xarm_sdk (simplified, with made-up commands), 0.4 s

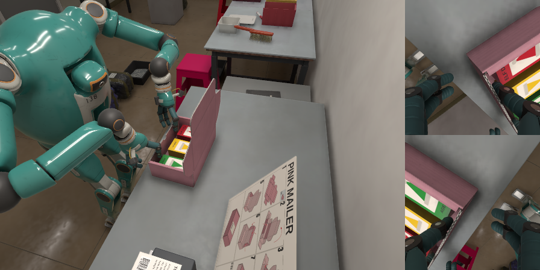R 401 -156 50, 18 26 -95, -84 -46 -28, 60, tips 0 -39 146, 12 38 146, -12 38 147. L 413 28 48, 16 -28 -95, 77 -57 29, 60, tips 0 39 145, 12 -38 147, -12 -38 147. Base. Camera 762 -645 726, -22 68 -70, 96 27 -3
right.set_servo_cartesian([401.5, -156.3, 50.0, -163.4, 7.8, -59.3])
right.set_gripper_position(403)
right.move_thumb(0.0, -39.2, 145.6)
right.move_index(11.5, 37.9, 146.4)
right.move_middle(-11.5, 37.6, 146.6)
left.set_servo_cartesian([413.3, 27.5, 48.2, 162.7, 6.9, 51.4])
left.set_gripper_position(403)
left.move_thumb(0.0, 39.1, 145.4)
left.move_index(11.5, -37.8, 146.6)
left.move_middle(-11.5, -37.7, 146.7)
base.move(0.0, 0.0, 0.0)

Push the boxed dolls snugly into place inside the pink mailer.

right.set_servo_cartesian([400.1, -156.7, 35.2, -163.4, 7.8, -59.3])
right.set_gripper_position(406)
right.move_thumb(0.0, -39.7, 145.6)
right.move_index(11.5, 38.4, 146.2)
right.move_middle(-11.5, 37.9, 146.7)
left.set_servo_cartesian([412.4, 27.9, 33.3, 162.7, 6.9, 51.3])
left.set_gripper_position(406)
left.move_thumb(0.0, 39.4, 145.5)
left.move_index(11.5, -38.2, 146.6)
left.move_middle(-11.5, -38.5, 146.8)
base.move(0.1, 0.0, 0.0)
